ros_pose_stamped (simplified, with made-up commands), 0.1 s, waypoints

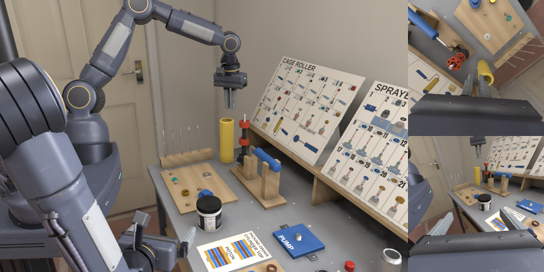R 348 -215 954, 25 93 -26, 97 -26 0, 110. L 540 323 1059, 2 2 -100, -85 52 0, 12. Base. Camera 441 -776 1424, 0 92 -40, 100 -1 -3
right_pose: {position: {x: 0.3480, y: -0.2147, z: 0.9540}, orientation: {x: -0.630, y: -0.483, z: -0.482, w: 0.371}}
right_gripper: {position: 0.1100}
left_pose: {position: {x: 0.5398, y: 0.3231, z: 1.0592}, orientation: {x: -0.489, y: 0.872, z: 0.006, w: 0.014}}
left_gripper: {position: 0.0124}
base: {forward: 0.0000, left: 0.0000, turn_left: 0.000}

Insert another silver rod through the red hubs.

right_pose: {position: {x: 0.3477, y: -0.2142, z: 0.9542}, orientation: {x: -0.630, y: -0.483, z: -0.482, w: 0.371}}
left_pose: {position: {x: 0.5148, y: 0.3368, z: 1.0556}, orientation: {x: -0.488, y: 0.873, z: 0.008, w: 0.016}}
left_gripper: {position: 0.0184}
base: {forward: 0.0002, left: 0.0002, turn_left: -0.001}
